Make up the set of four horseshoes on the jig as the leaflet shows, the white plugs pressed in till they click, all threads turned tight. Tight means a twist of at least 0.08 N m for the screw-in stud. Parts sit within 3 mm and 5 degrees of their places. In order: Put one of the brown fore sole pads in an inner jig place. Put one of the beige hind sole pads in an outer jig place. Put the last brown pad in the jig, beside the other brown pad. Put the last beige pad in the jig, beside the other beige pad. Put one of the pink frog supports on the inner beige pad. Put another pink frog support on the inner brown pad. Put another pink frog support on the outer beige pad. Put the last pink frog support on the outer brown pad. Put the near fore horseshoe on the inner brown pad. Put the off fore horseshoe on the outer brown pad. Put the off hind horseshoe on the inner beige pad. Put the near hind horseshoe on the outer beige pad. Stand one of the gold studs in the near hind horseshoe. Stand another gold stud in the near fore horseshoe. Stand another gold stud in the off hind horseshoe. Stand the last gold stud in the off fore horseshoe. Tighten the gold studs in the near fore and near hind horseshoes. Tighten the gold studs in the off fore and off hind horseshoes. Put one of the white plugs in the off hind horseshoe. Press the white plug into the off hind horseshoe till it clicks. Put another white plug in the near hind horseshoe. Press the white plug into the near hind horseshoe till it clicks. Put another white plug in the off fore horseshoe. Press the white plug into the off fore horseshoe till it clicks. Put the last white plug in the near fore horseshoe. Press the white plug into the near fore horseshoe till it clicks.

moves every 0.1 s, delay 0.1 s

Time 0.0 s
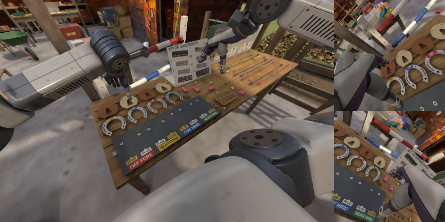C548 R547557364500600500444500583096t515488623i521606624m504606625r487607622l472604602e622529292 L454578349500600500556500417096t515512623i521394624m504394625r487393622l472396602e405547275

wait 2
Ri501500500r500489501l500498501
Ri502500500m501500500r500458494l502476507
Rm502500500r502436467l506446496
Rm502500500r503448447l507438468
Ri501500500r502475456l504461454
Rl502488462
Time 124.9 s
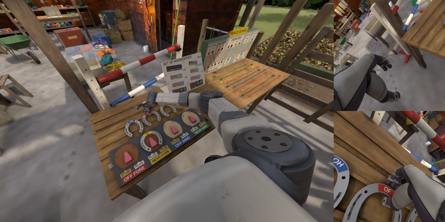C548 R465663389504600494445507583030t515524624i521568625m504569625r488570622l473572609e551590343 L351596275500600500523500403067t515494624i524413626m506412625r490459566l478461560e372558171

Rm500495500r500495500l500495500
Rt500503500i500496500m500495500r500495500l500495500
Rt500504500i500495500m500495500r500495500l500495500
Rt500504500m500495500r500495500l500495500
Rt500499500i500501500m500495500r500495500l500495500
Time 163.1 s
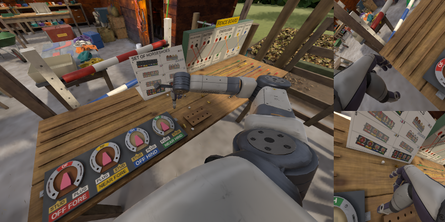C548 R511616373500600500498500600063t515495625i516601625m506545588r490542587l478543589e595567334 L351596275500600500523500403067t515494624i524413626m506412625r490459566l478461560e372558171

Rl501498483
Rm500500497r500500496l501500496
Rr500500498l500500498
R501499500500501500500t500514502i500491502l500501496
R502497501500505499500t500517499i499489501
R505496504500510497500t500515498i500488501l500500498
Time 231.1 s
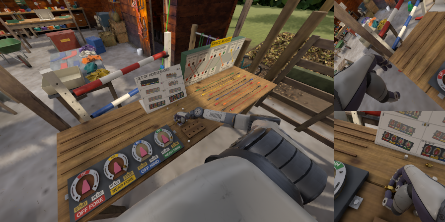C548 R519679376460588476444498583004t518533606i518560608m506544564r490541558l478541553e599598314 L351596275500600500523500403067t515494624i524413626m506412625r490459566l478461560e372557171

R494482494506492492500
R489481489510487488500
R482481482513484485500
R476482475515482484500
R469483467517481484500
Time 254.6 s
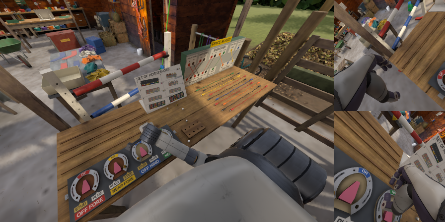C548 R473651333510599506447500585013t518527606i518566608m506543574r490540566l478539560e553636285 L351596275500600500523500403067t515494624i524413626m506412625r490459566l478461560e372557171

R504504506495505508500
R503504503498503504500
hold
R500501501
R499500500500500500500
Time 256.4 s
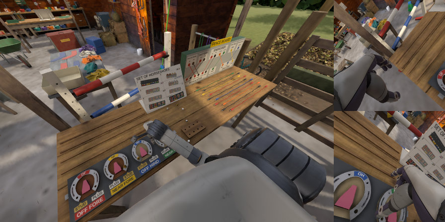C548 R475653336500600500453500588071t516488623i515605624m506543574r490540566l478539560e556637282 L351596275500600500523500403067t515494624i524413626m506412625r490459566l478461560e372557171

hold
R502498502500503500500t500511502i500483502
R504495507500508500500
R510494518500514500500t500514501i500485501
R516495530500519500500t500510500i500490500
R523497544500521500500t500508499i500489499
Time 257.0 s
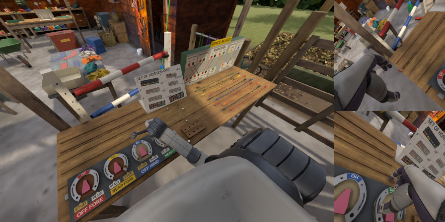C548 R478651342500600500468500595047t515503625i515587626m506543574r490540566l478539560e553637283 L351596275500600500523500403067t515494624i524413626m506412625r490459566l478461560e372557171

R528500553500522500500t500509500i500489500e494497518
R531503558500521500500t500510500i500495500e497495522
R532504559500519500500t500501500i500499500
R532504558501517500500t500503499i500495499m500500499r500500499l500500499
R532506558501517500500t500502500i500498500m500501500r500499500l501500500
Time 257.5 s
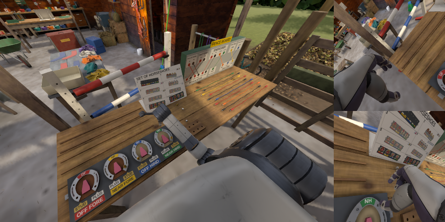C548 R491652366500600499498501600033t515512625i515578625m506543574r490540566l478539560e551635291 L351596275500600500523500403067t515494624i524413626m506412625r490459566l478461560e372557171

R532507558501517500500t500504500r500500501
R532509558500517500500t500505500m500500501r500500501
R531510558501516499500i500497500r500500499
R531511558501517499500i499500500r500500499
R531513558501518500500i500501500e491481534
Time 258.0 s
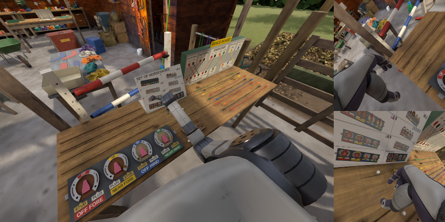C548 R506656394500600499526501597026t515517624i515574625m506544574r490540566l479539560e547630303 L351596275500600500523500403067t515494624i524413626m506412625r490459566l478461560e372557171

R531515557501519500500i500502500
R529517554501519500500
R526518549501520500500
R520519539501520499500
R514518528501517499500
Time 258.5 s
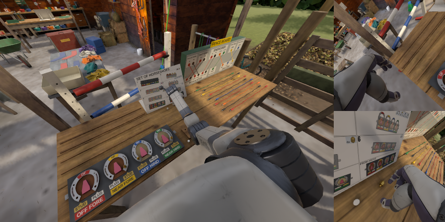C548 R520664420499600500555501583027t515518624i515576625m506543574r490540566l479539560e540619320 L351596275500600500524500403067t515494624i524413626m506412625r490459566l478461560e372557171

R508516516501511499500
R504513507
R502508502500502500500
hold
hold
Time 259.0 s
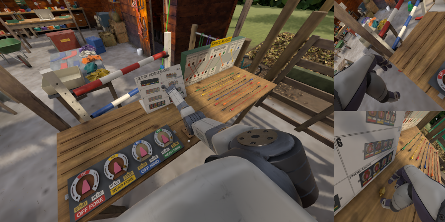C548 R524670426499600500566500575027t515518624i515576625m506543574r490540566l479539560e535611329 L351596275500600500523500403067t515494624i524413626m506412625r490459566l478461560e372557171

hold
R500501500
R500503500
R500505500500500499500
R499506500
R499507500
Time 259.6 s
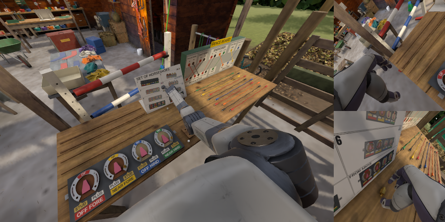C548 R524671426500600500566500575027t515518624i515576625m506543574r490540566l479539560e534610329 L351596275500600500523500403067t515494624i524413626m506412625r490459566l478461560e372557171

R499507500
R500506500
R500506500500501500500
R500506500
R500507500
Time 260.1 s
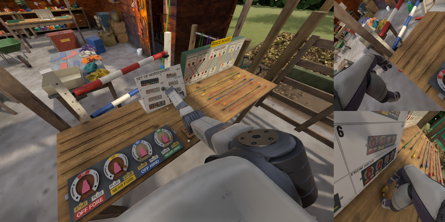C548 R523674426500600500567500574027t515518624i515576625m506543574r490540566l479539560e533610329 L351596275500600500523500403067t515494624i524413626m506412625r490459566l478461560e372557171

R500507500
R500506500
R500500500
hold
hold
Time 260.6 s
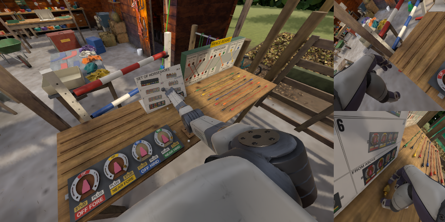C548 R523676426500600500567500574027t515518624i515576625m506543574r490540566l479539560e533609330 L351596275500600500523500403067t515494624i524413626m506412625r490459566l478461560e372557172

hold
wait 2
Rt500502500i500498500
Rt500505500i500495500
hold
Rt500504500i500495500
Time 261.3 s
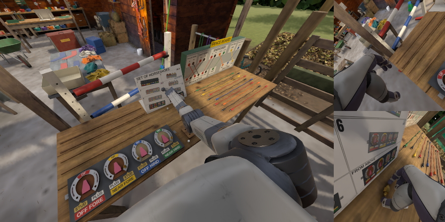C548 R524676426500600500567500574021t515521624i515573625m506543574r490540566l479539560e533609330 L351596275500600500523500403067t515494624i524413626m506412625r490459566l478461560e372557171

Rt500504500i500495500
Ri500495500
Rt500504500i500495500
Rt500504500i500494500
Rt500502499i500496499
Rt500506499i501492498m500500497r500500498l500500498
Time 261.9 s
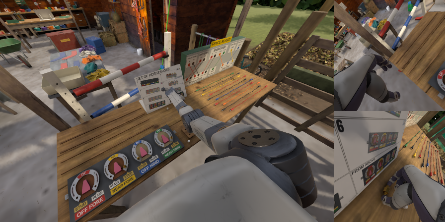C548 R524676426500600500567500574016t515525625i515568626m506543574r490540566l479539560e533609330 L351596275500600500523500403067t515494624i524413626m506412625r490459566l478461560e372557171

Rr500500497
Rt501509498i501492498m500500497l500500497
Rm500500497r500500497
Rm500500497r500500497l501500498
Rm500500497l501501498
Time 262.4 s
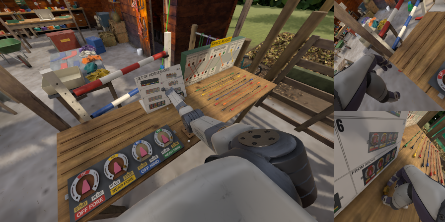C548 R524676426500600500567500574015t515525624i515567625m507544571r490540563l479539557e533609330 L351596275500600500523500403067t515494624i524413626m506412625r490459566l478461560e372557171

Rt500507499m500500497r500500497l500501498
hold
R500498500m500500497r500501498l500500498
R500494500
R500491500
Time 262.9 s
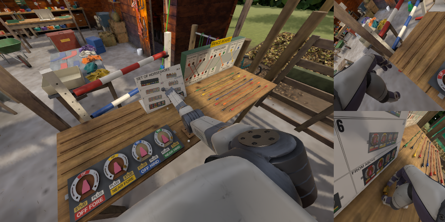C548 R523676426500600500567500574015t515525624i515567625m507544566r490540559l479540553e533609330 L351596275500600500523500403067t515494624i524413626m506412625r490459566l478461560e372557171

R500490499t501508498m500501499r500501499l500501499
R499489493500503500500
R496489485500507500500
R493492473500510500500
R491496464500511500500
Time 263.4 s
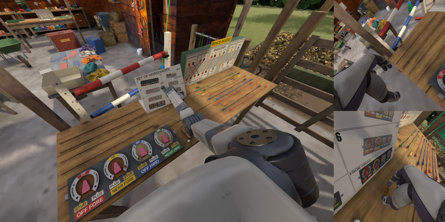C548 R522671422500600500571500570015t515525624i515567625m507545564r490541558l478541552e534612327 L351596275500600500523500403067t515494624i524413626m506412625r490459566l478461560e372557171

R491501461500511500500
R491504465500511500500
R494507476500509500500
R496508487500506500500
R498507495
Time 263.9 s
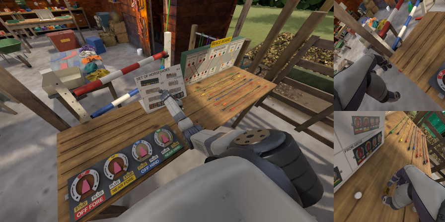C548 R519672407500600501582499557015t515525624i515567625m507545564r490541558l478541552e533622316 L351596275500600500523500403067t515494624i524413626m506412625r490459566l478461560e372557172

R499504498499501500500
hold
hold
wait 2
R500503500
R500505500
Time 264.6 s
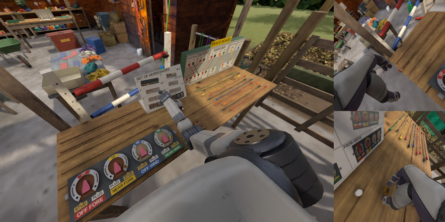C548 R518673406500600500583500556015t515525624i515567625m507545564r490541558l478541552e532622316 L351596275500600500523500403067t515494624i524413626m506412625r490459566l478461560e372557171

R500507500
R500506500
R500506500
R500505500
hold
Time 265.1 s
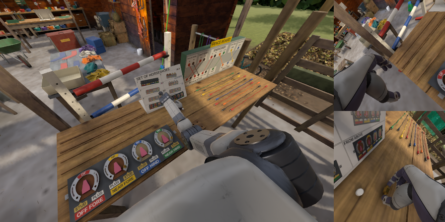C548 R519676406500600500583500556015t515525624i515567625m507545564r490541558l478541552e532622315 L351596275500600500523500403067t515494624i524413626m506412625r490459566l478461560e372557171

R500500500
hold
hold
hold
hold
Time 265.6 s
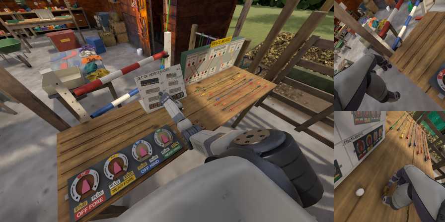C548 R519676406500600500583500556015t515525624i515567625m507545564r490541558l478541552e532622316 L351596275500600500523500403067t515494624i524413626m506412625r490459566l478461560e372557171

hold
Rt500505499i501495499r500501500
Rt500502500i500499500r500501500
Rt500499500i500501500r500499500
Rt500497500i500504500r500499500
Rt500495500i500506500
Rt500494500i500508500m500499505r500499503l500500502
Rt500497500i500507500m500500506r500499506l500500503
Ri500506500m500500506l500499504
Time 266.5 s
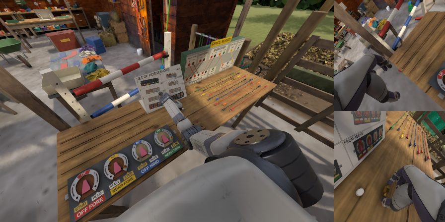C548 R519676406500600500583500556024t515519624i515574625m507544567r491540559l478541553e532622316 L351596275500600500523500403067t515494624i524413626m506412625r490459566l478461560e372557171

R500498500i500501500m500500505r500500504l500500503
R500492500i500499500l500500502
R500484500i500498500m500500503r500500502l500500502
R500477500l501498503
R500474500i500499500
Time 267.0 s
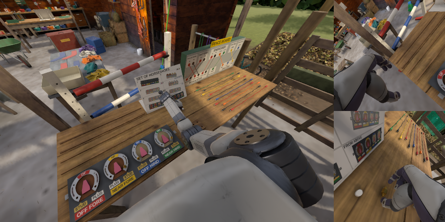C548 R519672406500600500583500556026t515519624i515576625m507544574r491540565l478541558e532622315 L351596275500600500523500403067t515494624i524413626m506412625r490459566l478461560e372557171

R500478500
R500484500
hold
hold
hold
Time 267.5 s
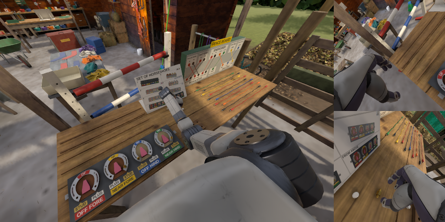C548 R519664406500600500583500556025t515519624i515575625m507544574r491540566l479539560e533622316 L351596275500600500523500403067t515494624i524413626m506412625r490459566l478461560e372557171

R500500500
Rt500496501i499505501
Rt500486501i499516501
Rt500476500i500525499
Rt500474498i501524497
hold
Rt500491498
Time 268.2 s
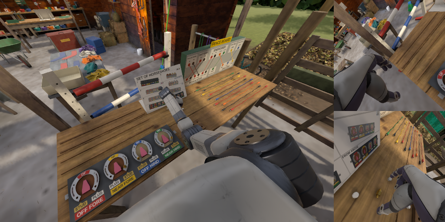C548 R519664406500600500583500556068t515491624i515603624m507544574r491540566l479539560e533622316 L351596275500600500523500403067t515494624i524413626m506412625r490459566l478461560e372557171

Ri500502500
Ri500501500
hold
hold
R501498500501497501500t500510501i500491501
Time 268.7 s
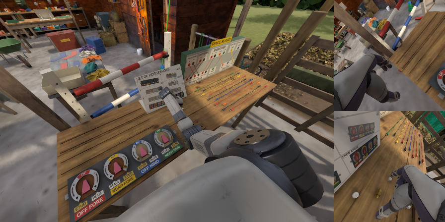C548 R519664406500600500583500556070t515488623i515604624m507544574r491540566l479539560e533622316 L351596275500600500523500403067t515494624i524413626m506412625r490459566l478461560e372557171

R501497500502492502500t500511501i500488501
R502496500504486503500t500513501i500488500
R502497500505480504500t500510496i500489491
R503497500506475505500t500511490i500488485
R504498501506472507500t501513483i501489484
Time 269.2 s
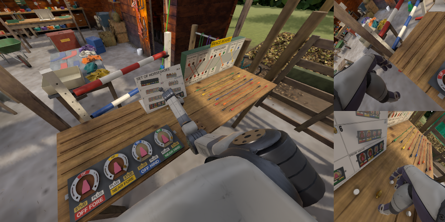C548 R519663406494600506566500575042t515507621i515583618m507544574r491540566l479539560e542627310 L351596275500600500523500403067t515494624i524413626m506412625r490459566l478461560e372557171

R504499502505470508500t501509486i501490490
R505501503505469509500t501511491i501490496e543503489
R505502503504469509500t501511497i501491499
R505504503503469509500t501510499
R504506503502469510500t500502500
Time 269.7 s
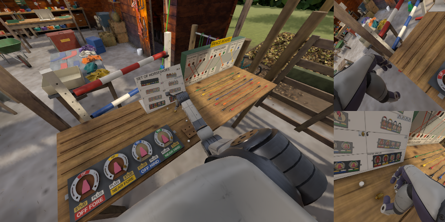C548 R520663407478597505521500598017t517524607i517569608m507544574r491540566l479539560e560628306 L351596275500600500523500403067t515494624i524413626m506412625r490459566l478461560e372557171

R505509504501469511500i500499500
R505511505500469511500t500499500
R505512505499470510500t500499499i500499500
R504514504498471510500t500502499i500497499m500499498r499500499l500500499
R503514505498472509500t500503500i500499500m499500500r499500501l500501500
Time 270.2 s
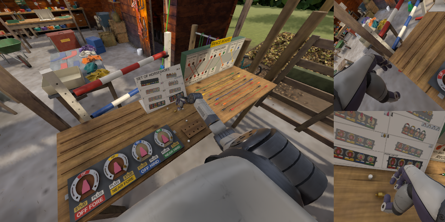C548 R521667408464593491475499597017t517523606i517567608m507544574r491540566l479539560e571622310 L351596275500600500523500403067t515494624i524413626m506412625r490459566l478461560e372557171

R502513504498476508500t500503499i500498499r499500500l500500499
R501511503498481506500t500502500i500502500m500500501r500500501l500500501
R500510501498487504500
R500509500499493502500
R500506499
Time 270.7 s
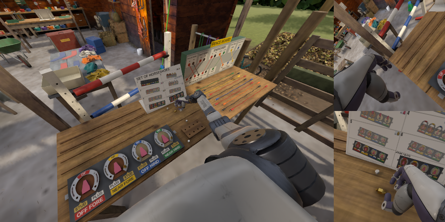C548 R522673409460588475445498583014t517527606i517568607m506544574r490540566l478539560e565613324 L351596275500600500523500403067t515494624i524413626m506412625r490459566l478461560e372557171

R500503499
hold
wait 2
R498500499
R496500498500499500500
R495500496
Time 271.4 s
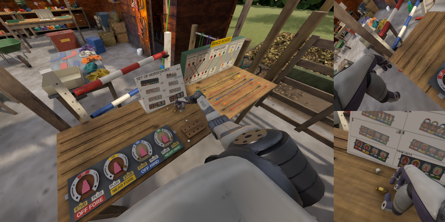C548 R522674409460588475445498583014t517527606i517568607m506544574r490540566l478539560e564613324 L351596275500600500523500403067t515494624i524413626m506412625r490459566l478461560e372557171

R495501496
R495502496
R495502497
R495502497500499500500
R495503497
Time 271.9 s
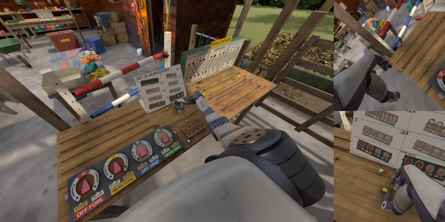C548 R520675407460588475444498583014t517527606i517568607m506544574r490540566l478539560e564615322 L351596275500600500523500403067t515494624i524413626m506412625r490459566l478461560e372557171

R495503497
R495503496
R497503497
R498505499
R500507500
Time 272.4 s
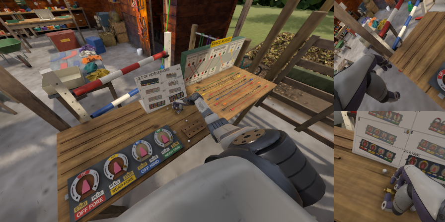C548 R517676406460588475443498582014t517527606i517568607m506544574r490540566l478539560e563616321 L351596275500600500523500403067t515494624i524413626m506412625r490459566l478461560e372557171

R500507500
R500506500
R500506500
R500506500
R500507500
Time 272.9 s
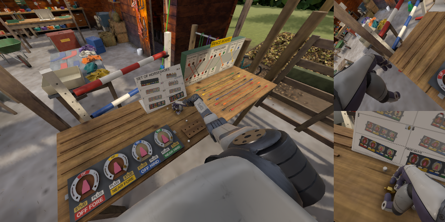C548 R517679406460588474443498582014t517527606i517568607m506544574r490540566l478539560e562616322 L351596275500600500523500403067t515494624i524413626m506412625r490459566l478461560e372557171

R500506500
R500504500
R500500500
hold
Rt500499501
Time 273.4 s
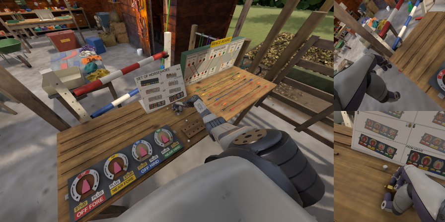C548 R517681406460588474443498582014t517527606i517568607m506544574r490540566l478539560e561615323 L351596275500600500523500403067t515494624i524413626m506412625r490459566l478461560e372557172

R500500500
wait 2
Rt500505500i500496500
hold
Ri500496501
Ri500496500
